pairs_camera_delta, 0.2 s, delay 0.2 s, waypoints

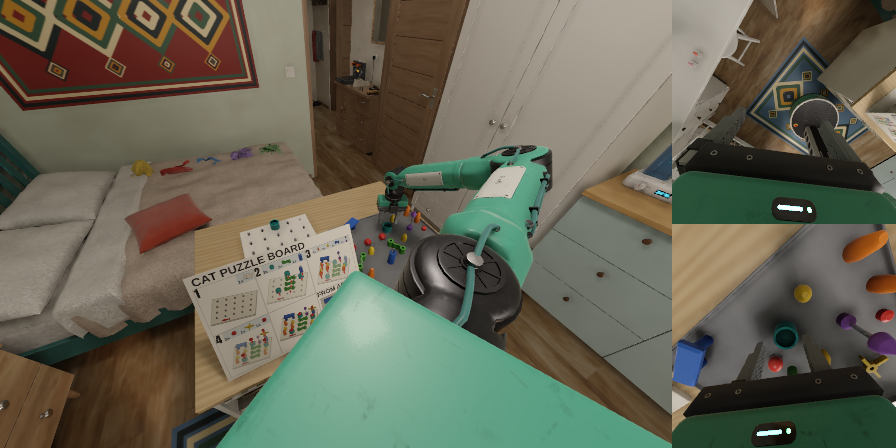R 220 -14 948, -1 73 69, 100 1 0, 54. L -646 314 28, 0 73 68, 57 -56 60, 110. Base. Head -55 43. Camera 696, 0 -73 -68

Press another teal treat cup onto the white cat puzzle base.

R: position x=+1 y=+17 z=+18 | L: position x=+0 y=+0 z=+0 rotation rx=+0.1 ry=+0.0 rz=+0.0 | base forward=+0 left=+0 turn_left=+0.0
